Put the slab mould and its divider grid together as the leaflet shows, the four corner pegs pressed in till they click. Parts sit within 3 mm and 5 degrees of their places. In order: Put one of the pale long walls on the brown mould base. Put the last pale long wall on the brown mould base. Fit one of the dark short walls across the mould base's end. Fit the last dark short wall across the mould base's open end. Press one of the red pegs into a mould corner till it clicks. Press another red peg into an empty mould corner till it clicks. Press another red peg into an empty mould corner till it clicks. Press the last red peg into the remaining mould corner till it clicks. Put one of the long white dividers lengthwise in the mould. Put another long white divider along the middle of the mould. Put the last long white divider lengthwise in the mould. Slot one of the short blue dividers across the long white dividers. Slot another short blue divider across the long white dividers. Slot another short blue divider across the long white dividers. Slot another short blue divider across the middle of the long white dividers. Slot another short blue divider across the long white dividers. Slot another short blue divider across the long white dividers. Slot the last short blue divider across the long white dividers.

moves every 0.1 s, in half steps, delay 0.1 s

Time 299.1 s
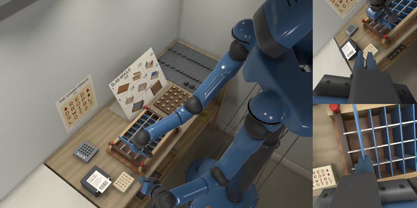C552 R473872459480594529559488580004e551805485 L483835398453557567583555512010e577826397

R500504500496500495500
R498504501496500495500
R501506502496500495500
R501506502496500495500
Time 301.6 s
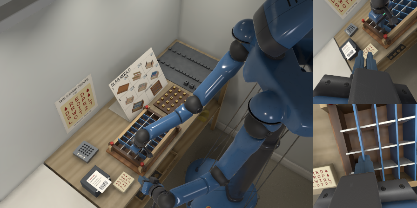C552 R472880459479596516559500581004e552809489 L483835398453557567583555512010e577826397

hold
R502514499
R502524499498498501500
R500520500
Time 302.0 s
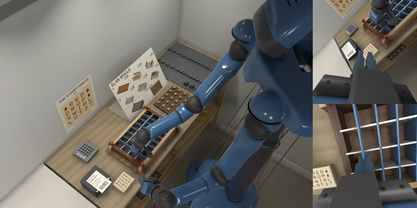C552 R472883459479596516559500581004e552808489 L483835398453557567583555512010e577826397

R500512500
hold
hold
hold
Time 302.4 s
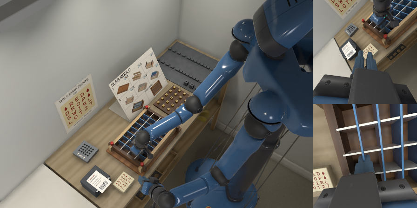C552 R472885459478596515559500581004e552808489 L483835398453557567583555512010e577826397

hold
R500500500500500500514
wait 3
R500500500
hold
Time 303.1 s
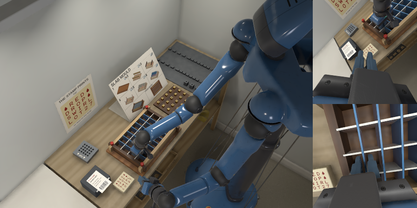C552 R472885459479596515559500581018e552808489 L483835398453557567583555512010e577826397

R500488500
R500468500
R503446497
R511424494
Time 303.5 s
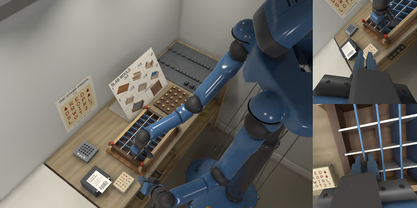C552 R472880459478596515559500581018e553809490 L483835398453557567583555512010e577826397

R526420484
R543428471
R557442459
R565452453
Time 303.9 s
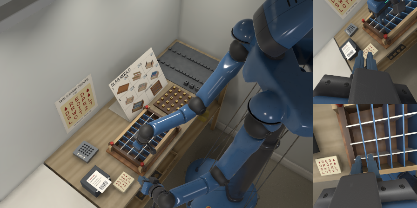C552 R479863454478596515559501581018e559813489 L483835398453557567583555512010e577826397

R563462454
R554468462
R542476472
R526484482
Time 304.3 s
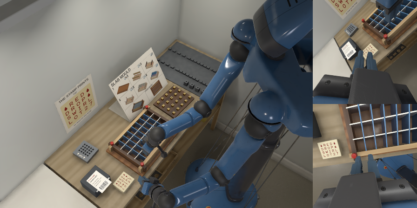C552 R492855445478596515559501581018e565815486 L483835398453557568583555512010e577826397

R514492492
hold
R502500499
hold
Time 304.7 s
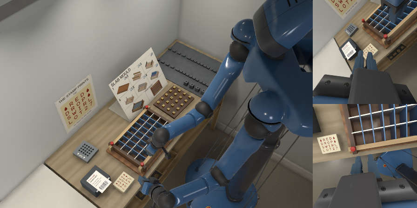C552 R494854443478596515559500581018e565815486 L483835398453557567583555512010e577826397

hold
R500498500
hold
hold
